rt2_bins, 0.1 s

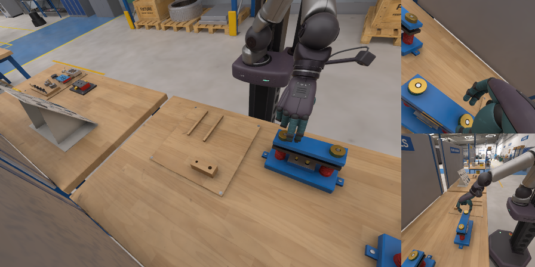R 508 302 163, 0 0 -100, 100 9 0, 45, tips 15 17 124, 24 77 125, 6 77 125, -10 40 66, -21 39 59. Base. Camera 905 339 575, -48 -48 -73, -56 81 -17

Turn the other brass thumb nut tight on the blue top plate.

0 128 124 125 128 128 136 134 128 128 128 128 128 128 128 128 128 128 128 128 128 128 128 128 128 128
